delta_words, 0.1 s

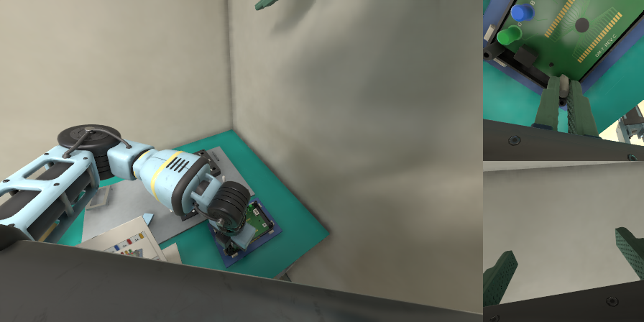R 26 -44 505, -45 33 83, 30 93 -21, 110. L -24 503 163, 0 100 -2, 82 -1 -57, 11. Base. Camera 1417, 0 71 70, 100 0 0

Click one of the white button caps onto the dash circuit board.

R right 0 tipaway 0 L down 3 tipaway 0 close 11 B500500500
